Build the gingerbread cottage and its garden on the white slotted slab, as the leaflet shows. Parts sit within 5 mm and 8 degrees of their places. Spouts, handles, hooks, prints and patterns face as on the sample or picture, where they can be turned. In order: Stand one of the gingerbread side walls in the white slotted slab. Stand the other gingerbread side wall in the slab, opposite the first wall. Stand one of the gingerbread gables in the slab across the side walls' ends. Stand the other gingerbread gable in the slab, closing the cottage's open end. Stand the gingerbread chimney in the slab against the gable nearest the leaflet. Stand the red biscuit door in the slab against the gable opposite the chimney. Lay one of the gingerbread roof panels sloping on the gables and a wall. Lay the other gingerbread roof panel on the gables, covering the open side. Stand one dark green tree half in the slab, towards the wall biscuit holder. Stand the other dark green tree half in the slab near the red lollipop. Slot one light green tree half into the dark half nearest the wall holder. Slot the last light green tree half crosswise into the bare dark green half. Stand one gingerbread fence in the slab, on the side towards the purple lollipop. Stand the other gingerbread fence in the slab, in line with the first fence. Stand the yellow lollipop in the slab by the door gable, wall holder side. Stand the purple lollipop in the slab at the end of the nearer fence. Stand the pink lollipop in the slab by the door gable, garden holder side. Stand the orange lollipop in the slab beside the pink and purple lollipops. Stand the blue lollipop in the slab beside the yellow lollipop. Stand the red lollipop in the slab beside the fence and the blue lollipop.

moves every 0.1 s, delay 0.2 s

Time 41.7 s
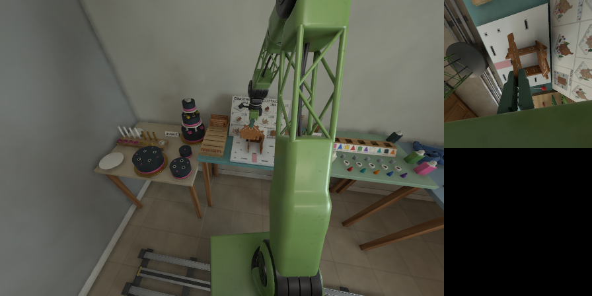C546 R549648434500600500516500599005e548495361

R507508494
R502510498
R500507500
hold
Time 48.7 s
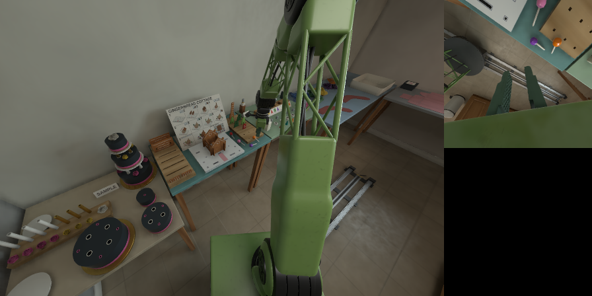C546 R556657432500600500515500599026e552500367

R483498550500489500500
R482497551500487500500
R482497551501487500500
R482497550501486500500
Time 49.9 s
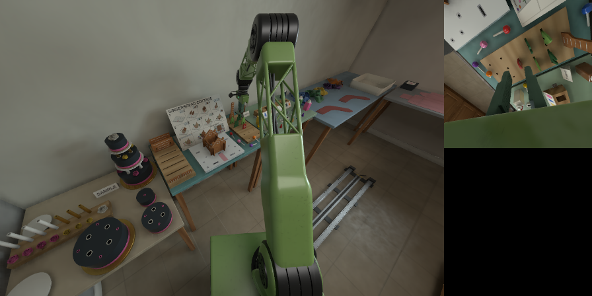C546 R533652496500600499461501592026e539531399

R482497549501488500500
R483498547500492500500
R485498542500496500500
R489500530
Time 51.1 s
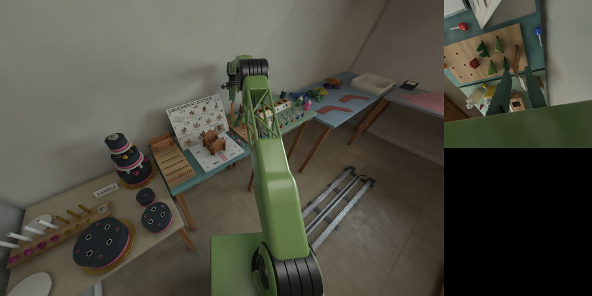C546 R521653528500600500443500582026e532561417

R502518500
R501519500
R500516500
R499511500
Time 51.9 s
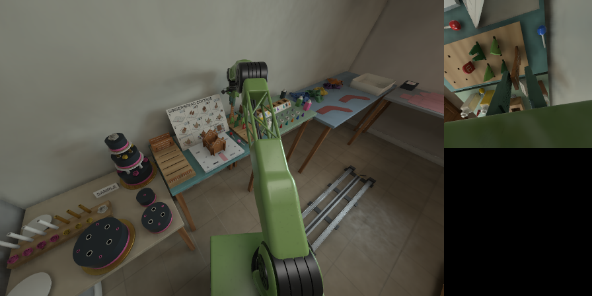C546 R521662528500600500443501582026e532564419

R500500500500500500500
hold
hold
hold
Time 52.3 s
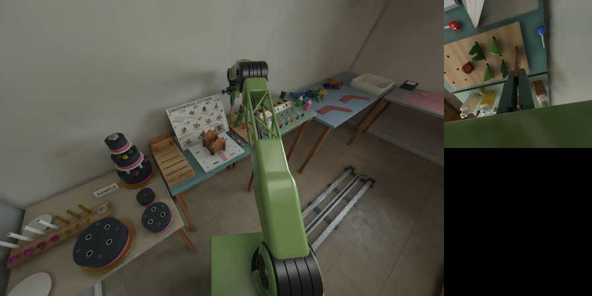C546 R521662529500600500443500582005e532564419

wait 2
R500498500
R500493500
R500486500
R500479499
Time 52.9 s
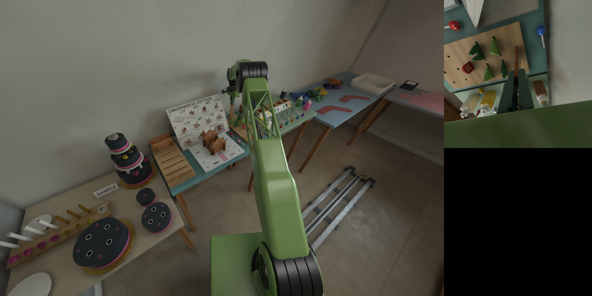C546 R521661528500600500443500582005e532563418

R501470496
R502462490
R502458479
R501461467
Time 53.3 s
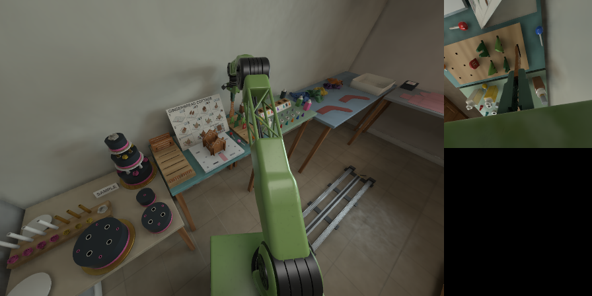C546 R522649526500600500443500582005e533556415

R498468457
R493476452
R484487451
R476495452
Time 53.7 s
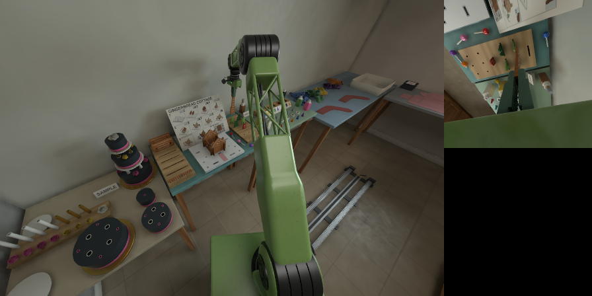C546 R521635510500600501443499582005e533534401

R469503456
R464508460
R461513463
R460516465
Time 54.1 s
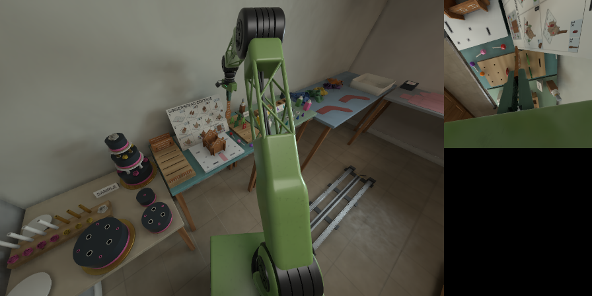C546 R510635492500600501443499582005e528522391

R461517465
R463518464
R464519463
R466519462
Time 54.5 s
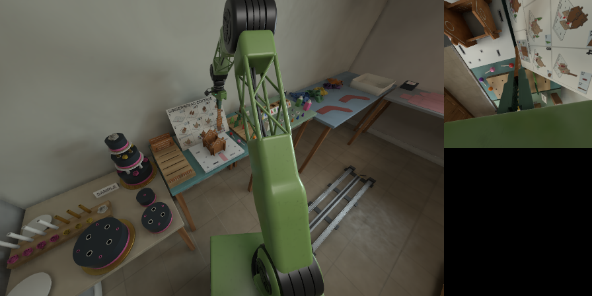C546 R491643475500600500443500582005e516516381

R469519463
R473518465
R480515474
R489511485
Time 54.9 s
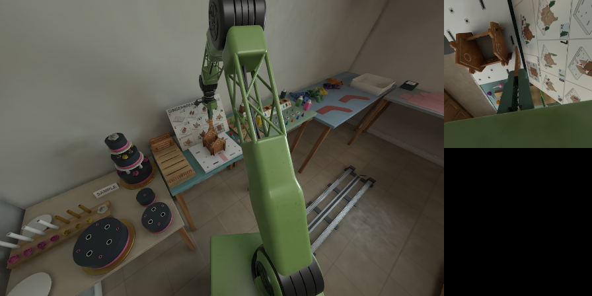C546 R478651459500600500443500582005e507513376

R495510493
R499511498
R500507500
hold
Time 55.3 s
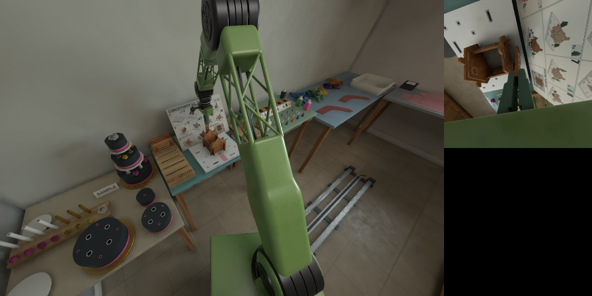C546 R475656454500600500443500582005e505513375

hold
hold
R500502501
R500504501
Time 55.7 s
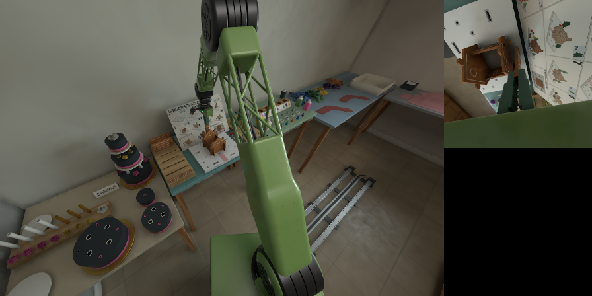C546 R475657454500600500443500582005e505514376

R500507501
R501508501
R500508500
R500507500
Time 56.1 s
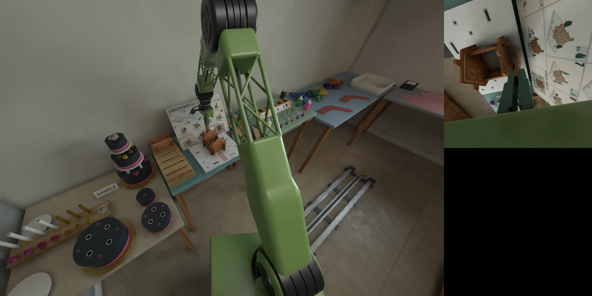C546 R475659455500600500443500582005e504515377

R500504500
hold
hold
R500500500500500500510
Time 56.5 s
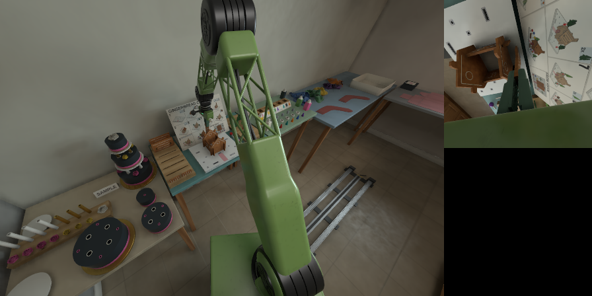C546 R475661455500600500443500582005e504516378

R500500500500500500507
hold
hold
hold
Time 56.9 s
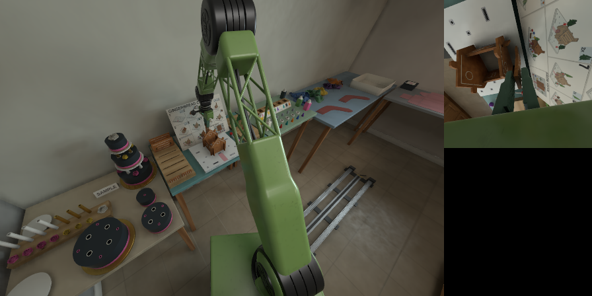C546 R475661455500600500443500582013e504516378

hold
hold
hold
hold
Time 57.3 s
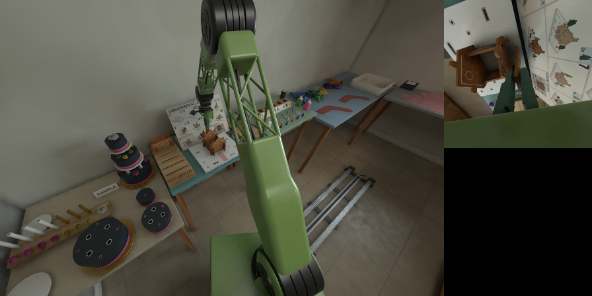C546 R475661455500600500443500582013e504516378

hold
hold
R500498500
R500496500
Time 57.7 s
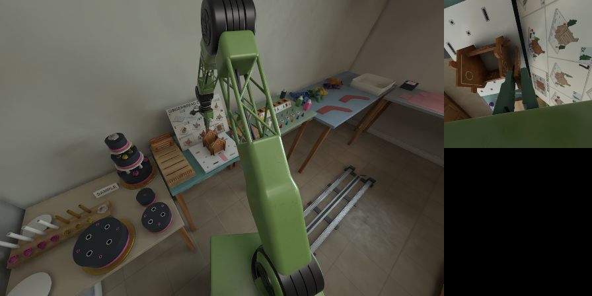C546 R475661455500600500443500582013e504516378

R500491500
R500487500
R500485500
R501487501500500500539
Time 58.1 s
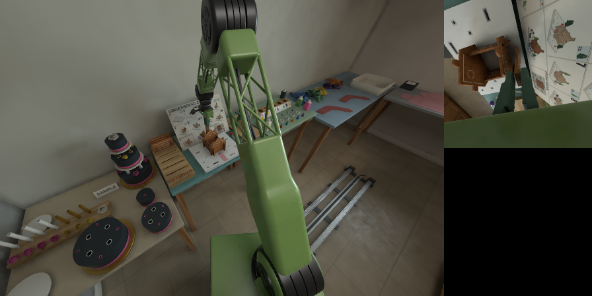C546 R475658455500600500443500582013e505515377

R507493503500501500500
R514498505500503500500
R521501507500507502500
R525503509500511503500
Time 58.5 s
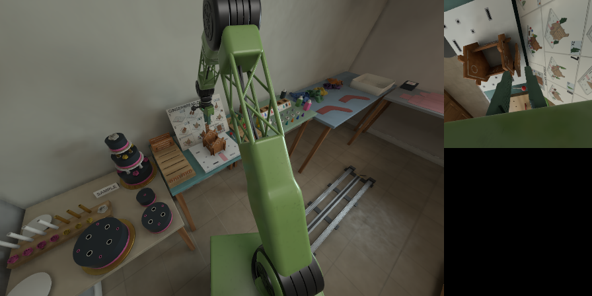C546 R477654456500600500444500583033e506513375

R529503511500515504500
R529504511501517505500
R529505511501518505500
R529505511501517505500
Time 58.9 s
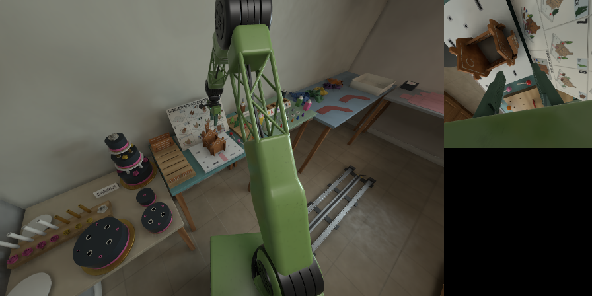C546 R489656460494600501463496593052e516513378

R528506512501517505500
R528505511501518505500
R528506512501518504500
R527507512501517504500
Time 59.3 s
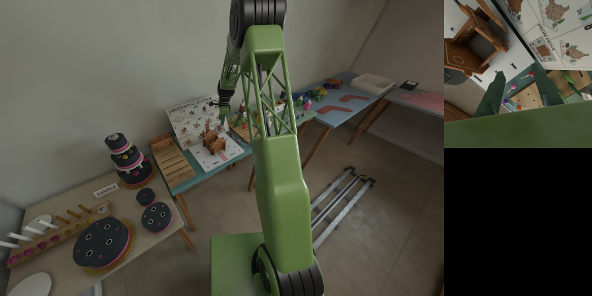C546 R500658465488599505486494599052e523513381

R527508512501517505500
R527508512501518505500
R527509513501518505500
R526510512501517505500
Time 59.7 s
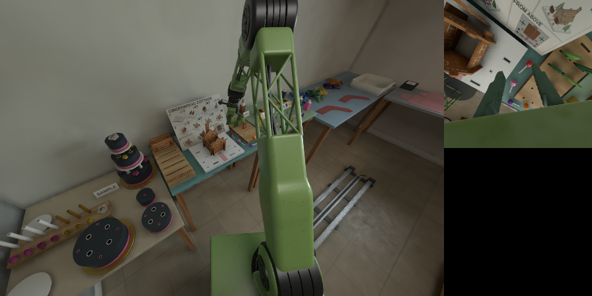C546 R514661471482598510516492598052e534516385

R525511513501517505500
R525512513501518505500
R525513513501518505500
R525512512501517505500
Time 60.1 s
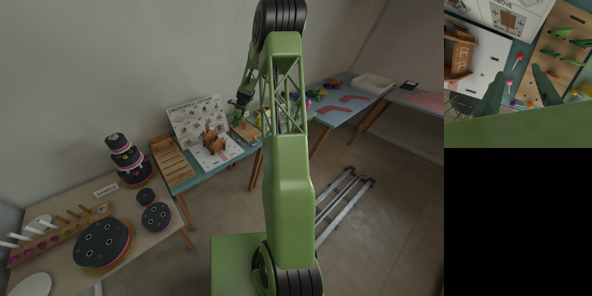C546 R525666476478596517542494591052e542519389

R525512513502517504500
R525512513502518504500
R524513513501518505500
R524513513501517505500
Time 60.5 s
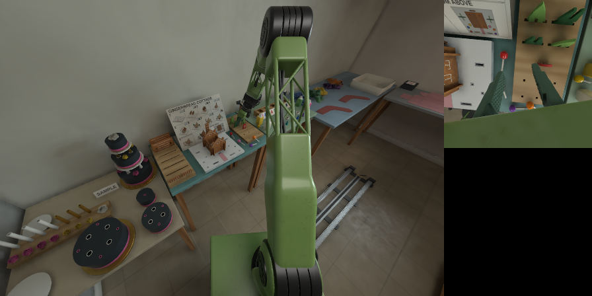C546 R535671482477594525565496576052e549523392

R524512512501515504500
R522512511501512503500
R518512509501508502500
R512510507
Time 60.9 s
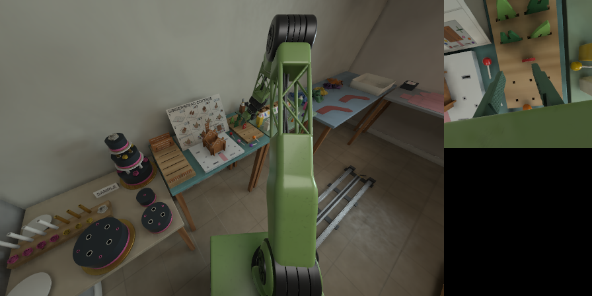C546 R544676487477593530579499561052e554526395

R504509505
R500510504
R498507503
R499502501
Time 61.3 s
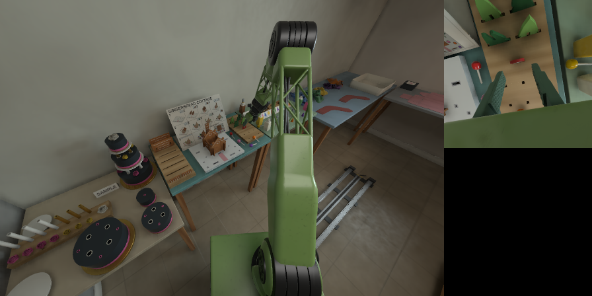C546 R549681489478592532582500557052e557530398

hold
hold
R499507502
R497514504500501500500
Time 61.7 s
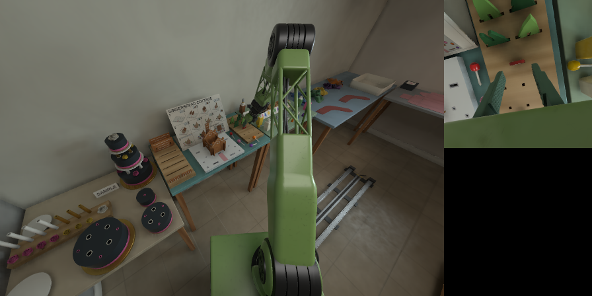C546 R548682490478592532582500557052e557532399

R496520506
R495520506
R496517506
R497511505
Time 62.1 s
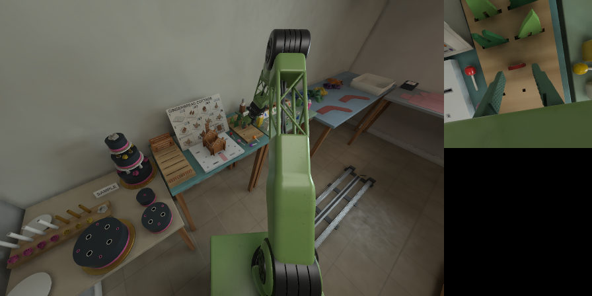C546 R547689492478592532582500557052e556537404

R499505502
hold
hold
R500499500500500500460
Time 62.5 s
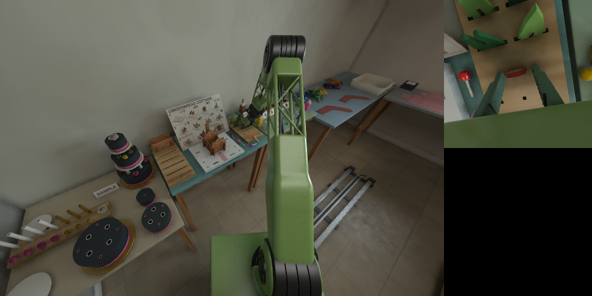C546 R546692493478592532582500557052e556540405

R500500500500500500460
R500500500500500500460
R500500500500500500461
hold
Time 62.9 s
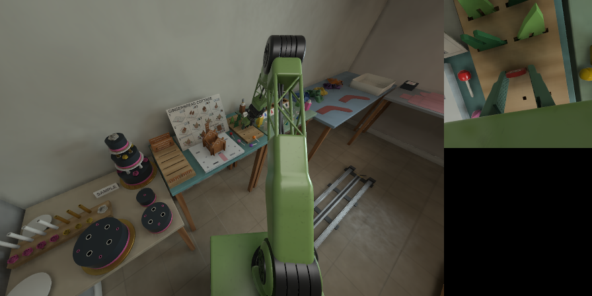C546 R546692493478592532582500557031e556540405

hold
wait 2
R500494500
R500485500
R500471500
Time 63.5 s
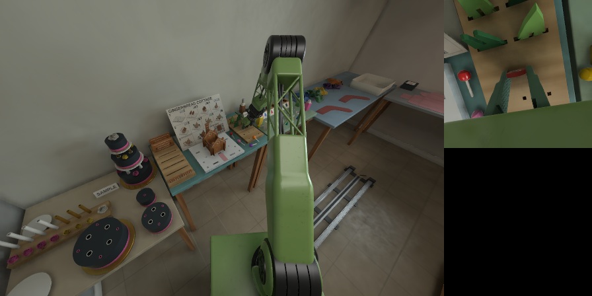C546 R546692493478592532582500557031e556539405

R500461500
R500452500
R499450499
R499452499
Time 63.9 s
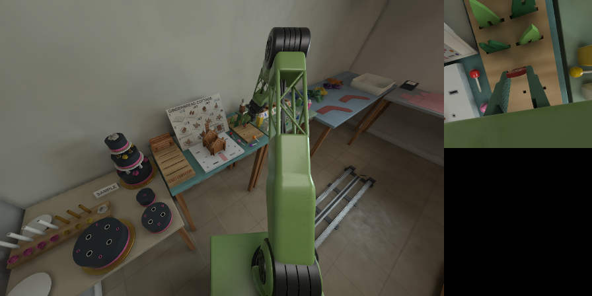C546 R546678493478592532582500557031e555529398

R500456500
R500468501
R500480500
R500491501
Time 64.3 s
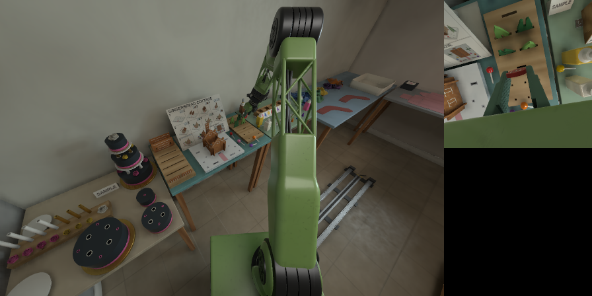C546 R546658493478592532582500557031e555519389

hold
hold
hold
B499500501
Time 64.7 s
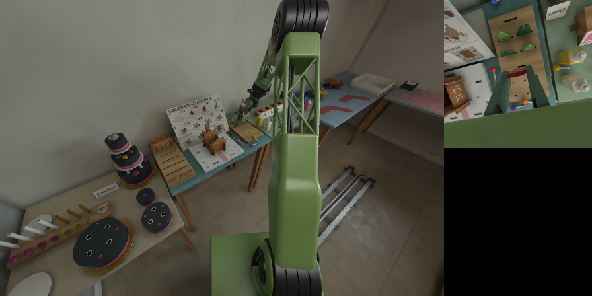C546 R546655493478592532582500557031e555518388

B496507507
B489520517
B480533529
B475543538
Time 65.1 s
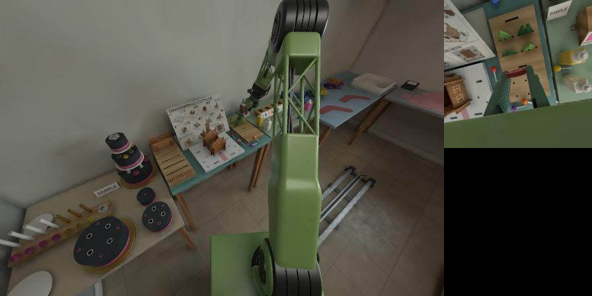C546 R546655493478592532582500557031e554518388

B475548542
B477549541
B480544536
B485534528
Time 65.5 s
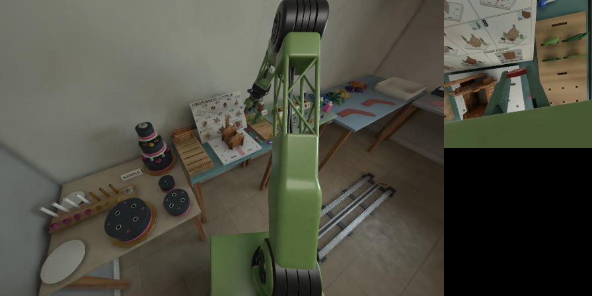C546 R546655493478592532582500557031e550518387

B492520517
hold
hold
hold
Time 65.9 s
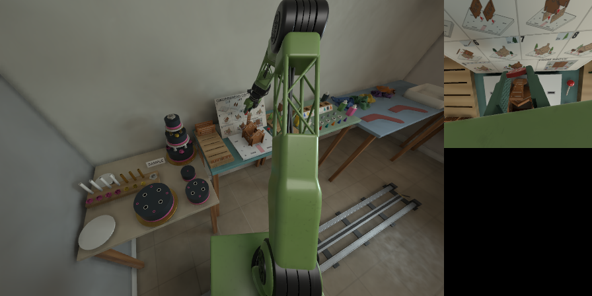C546 R546655493479592532582499557031e555518388

hold
hold
hold
R501494497
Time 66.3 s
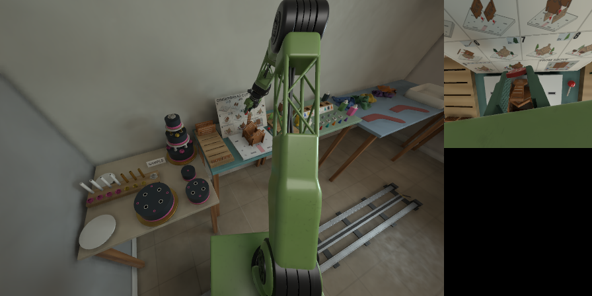C546 R546655493478592532582500557031e555518388

R503487492
R507478482501501501500
R511473473503502501500
R515475463503503501500
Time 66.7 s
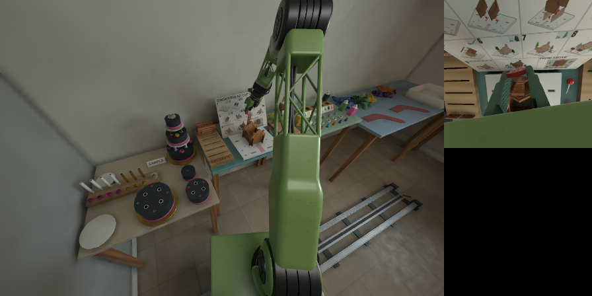C546 R547650489478592533583500556031e556514383

R518482458502504501500
R520493455501504501500
R520502453501504500500
R520512454500504500500
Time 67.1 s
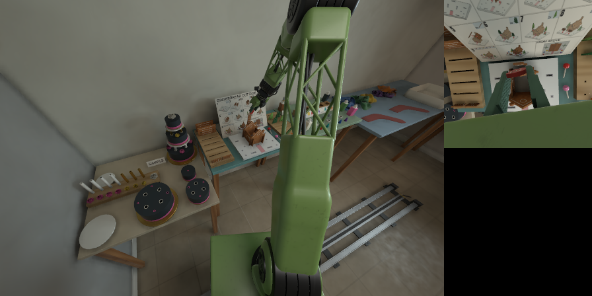C546 R554642475478590537585499552031e558504372

R519520456499504500500
R517527461499504500500
R514533466498504500500
R510539475497504499500
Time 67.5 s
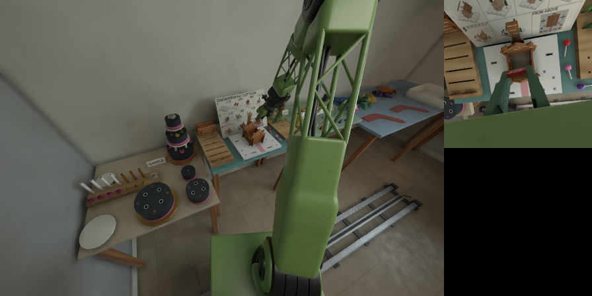C546 R563650453481590539589499546031e564498364

R507543483497504499500
R504551490497504499500
R499556499497503499500
R498542501
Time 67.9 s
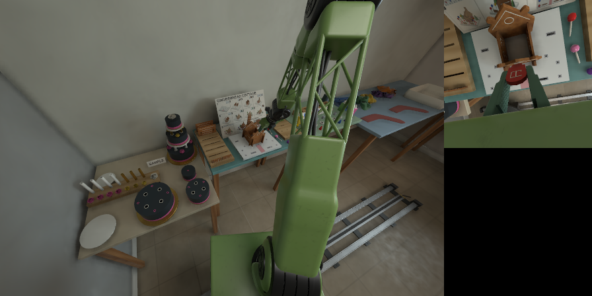C546 R566668445484591537591500541031e568505372

R498534503
R498530505499500500500
R499521502
R500511500
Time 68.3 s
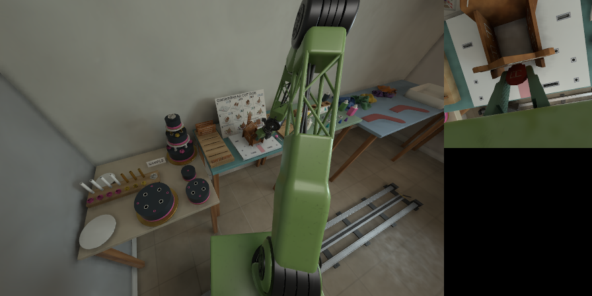C546 R565683446485592537592500540031e568514382

hold
R500501500
hold
hold
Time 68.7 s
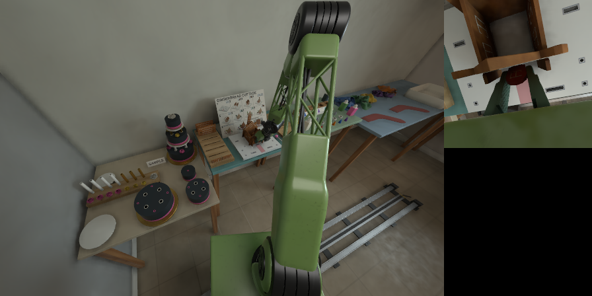C546 R565687446485592536592500540031e569519387

R502497495
R504495489
R503493479
R500494473
